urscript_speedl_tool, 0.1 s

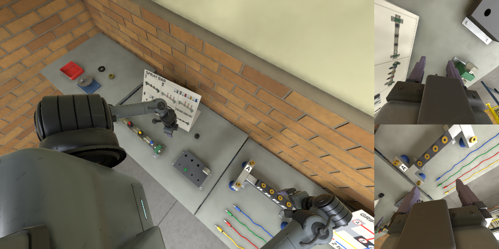R 429 734 -45, 0 100 0, 38 0 -92, 94. L -98 930 363, 1 100 0, -31 0 -95, 54. Base. Camera 1045, 0 91 40, 100 0 0

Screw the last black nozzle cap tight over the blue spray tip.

speedl(in_tool([0.000, 0.000, 0.000, 0.00, 0.00, 0.00]), a=5) # right
rq_move(0) # right
speedl(in_tool([0.253, -0.022, 0.081, -0.01, 0.01, -2.02]), a=5) # left
rq_move(109) # left
set_base([0.000, 0.000, 0.00])
